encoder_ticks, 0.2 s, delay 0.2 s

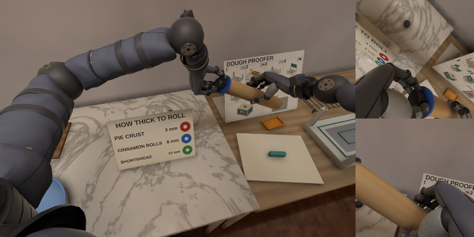R joints 97 39 -116 84 -45 14 173, 649 -81 239, -1 53 -85, 88 41 25, 41, tips 15 17 124, 21 73 125, 4 74 125, -12 74 121, -27 72 110. L joints 77 33 -67 107 -112 86 -3, 576 39 317, 46 -74 -48, -4 -56 83, 25, tips 23 -27 124, 24 -67 125, 5 -68 125, -10 -43 56, -22 -42 51. Torso joints 813. Base. Camera 124 24 660, 61 20 -77, 31 -95 0
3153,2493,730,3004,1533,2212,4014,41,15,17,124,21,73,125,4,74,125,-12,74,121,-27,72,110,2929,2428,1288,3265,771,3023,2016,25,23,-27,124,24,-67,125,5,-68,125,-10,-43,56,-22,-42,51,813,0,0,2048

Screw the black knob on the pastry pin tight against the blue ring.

3158,2492,727,3005,1534,2216,4019,27,18,61,108,20,52,119,5,60,120,-12,68,120,-27,69,110,2929,2451,1321,3263,846,3051,2052,58,17,-8,124,24,-85,125,6,-87,125,-10,-41,62,-21,-40,56,813,0,0,2048
